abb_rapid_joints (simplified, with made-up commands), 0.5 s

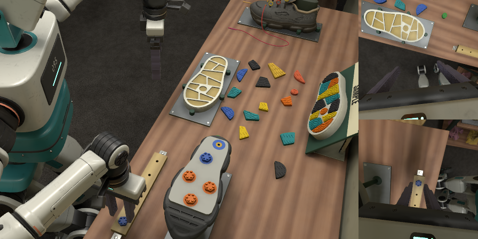R joints 115 77 -106 127 -80 94 -17, 340 -323 63, 0 -1 -100, -92 38 0, 37. L joints 119 35 -94 100 -64 98 -114, 418 137 185, 0 0 -100, 0 -100 0, 128. Torso joints 242. Base. Camera 463 -767 897, 2 68 -74, 100 -1 2
T_ROB_R: MoveAbsJ [115.4,76.6,-105.9,127.5,-80.4,94.0,-17.1], v10, fine, tool0;
T_ROB_R: g_MoveTo 37.5;
T_ROB_L: MoveAbsJ [119.3,34.7,-94.4,100.2,-64.1,97.8,-113.6], v10, fine, tool0;
T_ROB_L: g_MoveTo 128.0;
Set_torso [241.5];
Set_base [0.0,0.0,0.0];

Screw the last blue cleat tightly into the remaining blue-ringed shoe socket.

T_ROB_R: MoveAbsJ [114.1,77.4,-106.4,128.0,-81.6,92.5,-17.1], v20, fine, tool0;
Set_base [-0.1,0.0,0.0];
